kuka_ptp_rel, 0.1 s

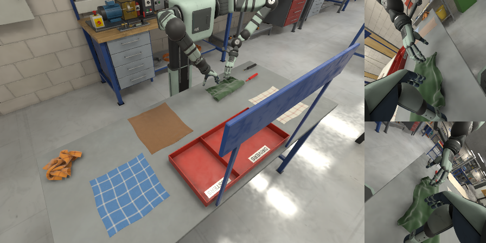R joints 105 26 30 130 -1 21 -93, 313 -48 61, 0 -1 -100, 22 97 -1, 81, tips 12 -8 104, 18 86 105, 3 87 105, -11 87 103. L joints 104 47 23 140 -4 32 -101, 296 120 63, 0 -1 -100, -52 86 0, 81, tips 12 9 104, 18 -88 105, 3 -88 106, -11 -87 103. Torso joints 837. Base. Camera 1059 -794 770, -57 39 -72, 58 82 -1

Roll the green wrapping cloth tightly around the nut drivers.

R: PTP_REL {A1 0.55, A2 -0.04, A3 0.31, A4 0.81, A5 0.65, A6 2.45, A7 3.37}
L: PTP_REL {A1 0.54, A2 0.38, A3 -0.12, A4 0.59, A5 0.15, A6 2.26, A7 2.85}
